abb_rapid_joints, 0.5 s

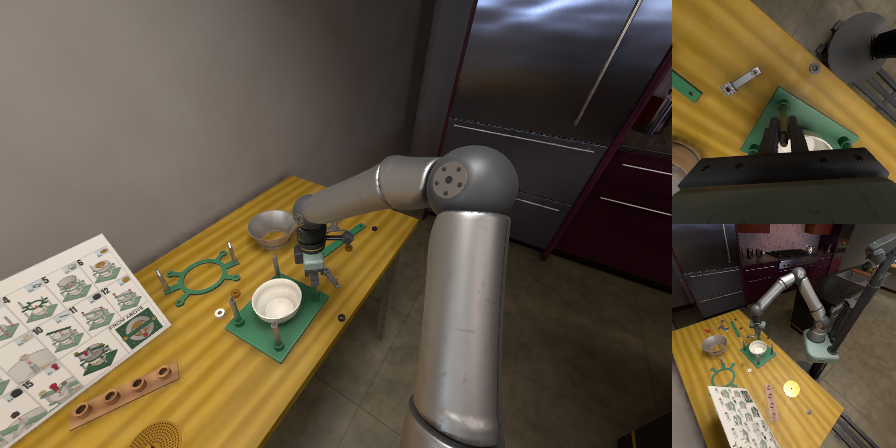R joints 33 37 51 107 -36 53 -48, 530 47 102, 0 0 -100, -99 13 0, 14. Torso joints 539. Base. Camera 15 127 702, 75 -21 -62, -26 -96 0
MoveAbsJ [32.8,37.3,50.7,107.1,-35.9,52.9,-47.6], vmax, fine, tool0;
g_MoveTo 13.9;
Set_torso [538.6];
Set_base [0.0,0.0,0.0];

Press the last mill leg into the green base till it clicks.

MoveAbsJ [30.8,39.8,48.2,107.6,-38.3,50.1,-45.9], vmax, fine, tool0;
g_MoveTo 0.0;
